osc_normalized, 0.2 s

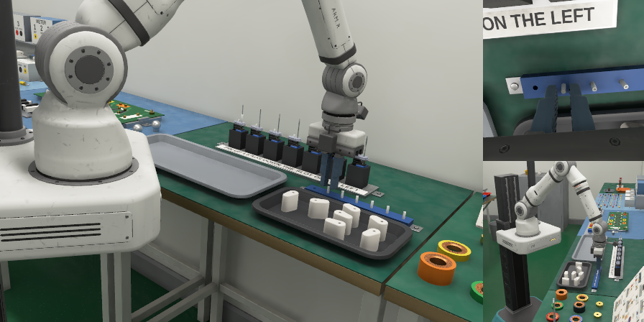R 555 124 840, -1 0 -100, 58 -81 0, 13. Base. Camera 97 -739 1212, 27 90 -33, 96 -26 7

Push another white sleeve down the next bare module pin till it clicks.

[0.003, -0.001, -0.034, 0.000, 0.000, 0.000, 0.76, 0.000, 0.000, 0.000]
